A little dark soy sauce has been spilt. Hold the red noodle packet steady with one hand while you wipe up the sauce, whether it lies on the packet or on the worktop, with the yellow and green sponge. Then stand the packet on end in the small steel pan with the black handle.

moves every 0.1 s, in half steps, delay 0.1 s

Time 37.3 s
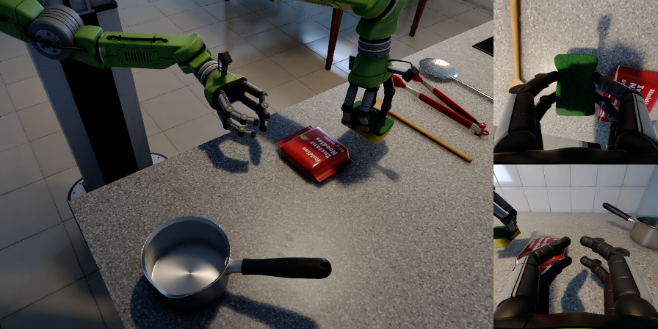C546 R503629407560518422421498439013t518485646i518514647m482515647r482486647e390609464 L566636420512599489433500425047t518531647i518468647m482468647r482533647e496571474

R387498458497510499500 L501532497498496494500t500498499i500502499m500502499r500497499
R386498456498510501500 L500522489495500493500t500502499i500499499m500499499r500500499
R388498456500510500500 L502512473490502487500t500504499i500497499m500497499r500503499
R389498457499510498500 L507506460485500480500t500504500i500497500
R389500457497510499500 L510500446479500476500t500502500r500501500
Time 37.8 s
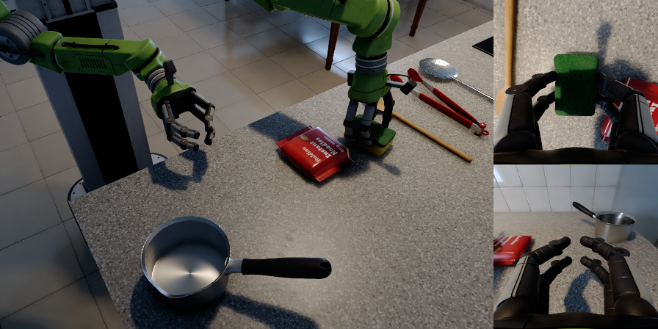C546 R475629396555518419417499444013t518485646i518514647m482515647r482486647e367613464 L568643417519597485435500424055t518536647i518464647m482464647r482536647e496575475

R388500456497510499500 L514496440476500473500
R386498456497510499500 L512496441477500471500m500501500
R387500458500510500500 L510496446478500472500i500502499
R389498457500510500500 L506496458483500479500t500502500i500499499m500499500r500501500
R392500459498510501500e448496537 L505496470488500486500t500507500i500493500m500494500r500506500
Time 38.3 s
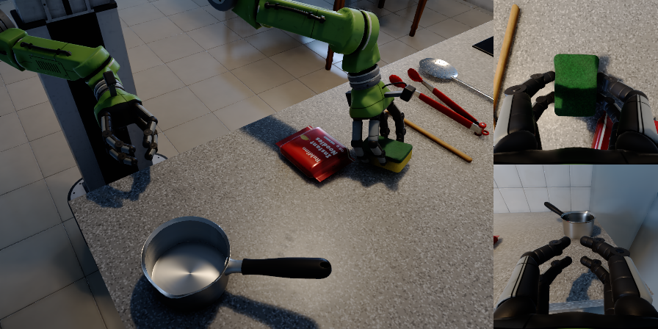C546 R447629385549518415413499450013t518485646i518514647m482515647r482486647e347612469 L572642403539586468436500423059t518538647i518463647m482462646r482538647e490585474

R402500463497508499500e458508539 L501498482t500509500i500490500m500490500r500510500e497510497
R416500470497508499500 L500500494496502495500t500508500i500491500e497506499
R439496478 Le498502501
R459498485500504500500
R478500494
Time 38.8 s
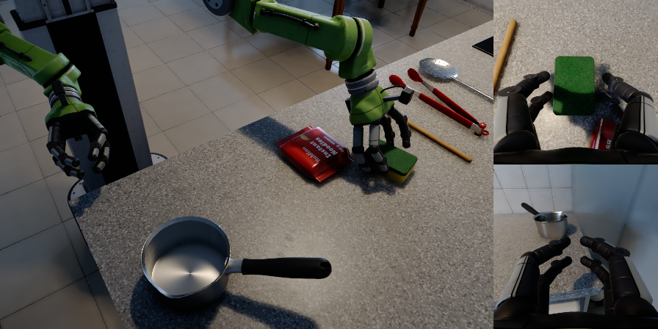C546 R426629377545517412411498454013t518485646i518514647m482515647r482486647e337611479 L573642399543583464435500424079t518548647i518452647m482453646r482547647e489587474

hold
hold
hold
hold
hold
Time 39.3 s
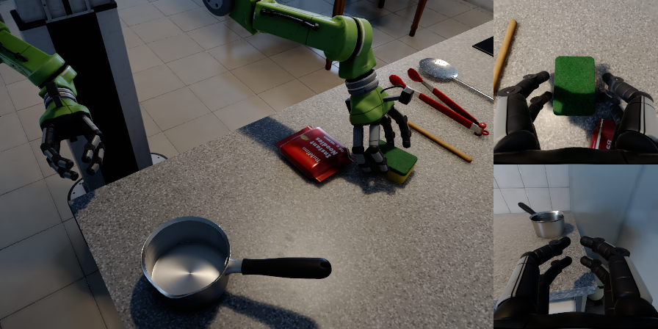C546 R424629377544518412411498455013t518485646i518514647m482515647r482486647e336610480 L573643399543583464435500424080t518548647i518452647m482452646r482548647e489588474

R500500500
hold
hold
hold
hold
